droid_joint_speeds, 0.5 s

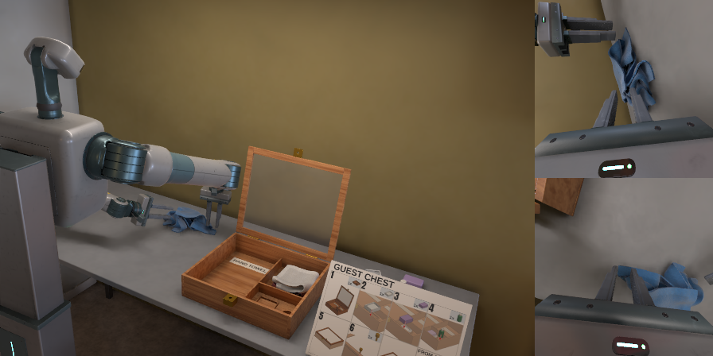R joints 69 19 -92 56 -98 70 24, 724 -155 59, -3 8 -100, -22 97 8, 30. L joints 49 30 -98 98 -29 -53 10, 670 40 88, 86 -34 -38, -35 13 -93, 30. Torso joints 846. Base. Camera -888 -1054 1064, 86 35 -39, 40 -92 6

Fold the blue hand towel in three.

[0.00, -0.01, 0.00, -0.02, 0.00, 0.00, -0.01, 0.77, 0.00, 0.00, 0.00, 0.00, 0.00, 0.00, 0.00, 0.76, 0.000, 0.000, 0.000, 0.000]
